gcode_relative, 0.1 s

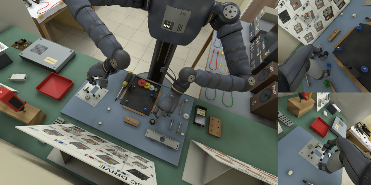R 507 -264 120, -1 0 -100, -11 -99 0, 39, tips 15 20 124, 24 74 125, 7 74 125, -10 40 66, -22 39 59. L 514 51 45, 4 -2 -100, -92 38 -4, 35, tips 15 -22 125, 24 -72 126, 7 -72 125, -9 -40 66, -21 -39 60. Camera 869 -32 708, -54 -6 -84, -26 96 10

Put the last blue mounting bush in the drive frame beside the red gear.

T1 G91 G1 X2.1 Y-6.5 Z-3.5 A0.1 B0.1 C-0.1 S39.1
T2 G91 G1 X-0.1 Y0.3 Z-0.4 A0.0 B0.0 C0.0 S35.2
